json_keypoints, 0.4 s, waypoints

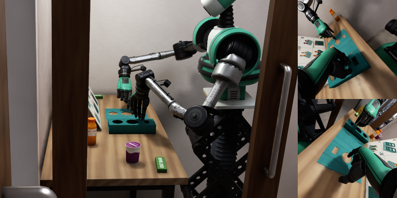R 423 -292 38, -1 -1 -100, -7 100 -1, 53, tips 15 0 124, 16 91 126, 6 43 75, -10 40 66, -21 39 59. L 358 -4 74, 0 9 -100, -9 99 9, 14, tips 15 -32 124, 21 -61 125, 4 -62 125, -12 -62 121, -28 -65 109. Base. Camera 466 1771 699, -7 -95 -29, -100 6 6
{"right": {"points": [424.0, -291.2, 158.3, 425.5, -328.5, 38.5, 420.2, -256.0, 38.0], "thumb": [15.4, -0.3, 124.4], "index": [15.6, 91.2, 125.5], "middle": [6.2, 43.5, 74.6], "ring": [-10.4, 39.8, 66.4], "little": [-21.1, 39.5, 59.3]}, "left": {"points": [357.5, -14.9, 193.9, 356.2, 13.3, 76.1, 359.1, -20.8, 72.9], "thumb": [14.8, -32.1, 124.5], "index": [20.8, -61.2, 125.4], "middle": [4.4, -61.7, 125.5], "ring": [-12.4, -62.2, 121.5], "little": [-27.8, -64.7, 109.4]}, "base": [0.0, 0.0, 0.000]}

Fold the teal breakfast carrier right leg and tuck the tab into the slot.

{"right": {"points": [423.7, -295.3, 152.8, 425.4, -328.2, 33.3, 420.9, -266.6, 32.3], "thumb": [14.9, 7.8, 117.3], "index": [15.0, 84.5, 116.5], "middle": [6.2, 44.2, 74.7], "ring": [-10.5, 39.8, 66.6], "little": [-21.5, 39.6, 59.0]}, "left": {"points": [358.4, -15.1, 193.2, 357.1, 12.9, 75.3, 360.0, -20.9, 72.2], "thumb": [15.0, -31.6, 124.1], "index": [20.8, -61.4, 125.4], "middle": [4.4, -61.9, 125.6], "ring": [-12.4, -61.7, 121.5], "little": [-27.7, -65.4, 109.2]}, "base": [0.0, -0.2, 0.000]}
